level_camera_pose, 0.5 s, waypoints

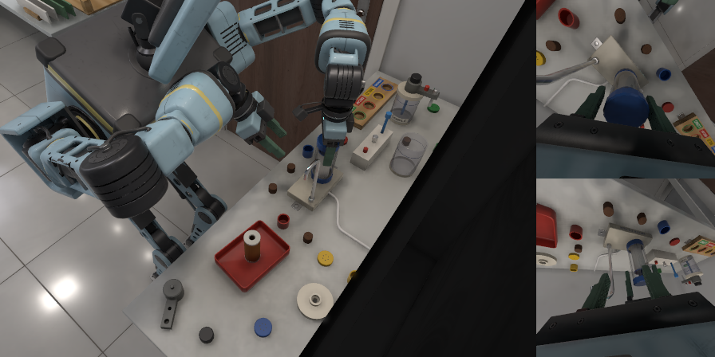R 43 644 618, 65 76 -5, 8 0 100, 56. L 164 691 641, -1 100 0, 5 0 100, 69. Base. Camera 821, 2 78 62, 100 -2 0
R511661405565576495508500600056 L541673410499600500505500600069 B500500500

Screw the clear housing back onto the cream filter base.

R511661404565576495508500600056 L541673410499600499422500563069
